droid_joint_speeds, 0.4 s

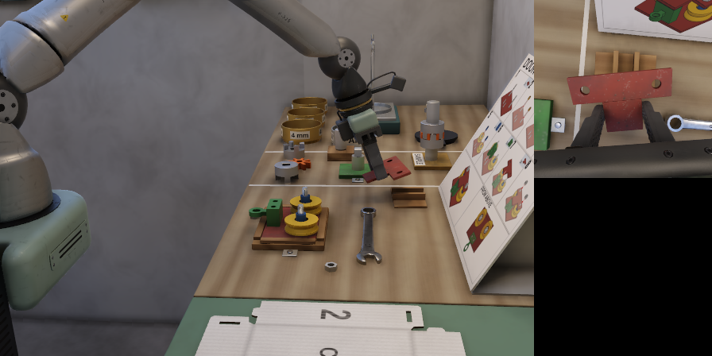R joints 36 54 -28 83 20 33 13, 401 -557 61, 0 -32 -95, -98 -17 5, 47. Torso joints 525. Camera -811 -531 459, 94 14 -32, 14 -99 -4

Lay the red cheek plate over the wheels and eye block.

[-0.05, -0.39, -0.07, 0.48, 0.04, 0.15, -0.08, 0.66, -0.003]
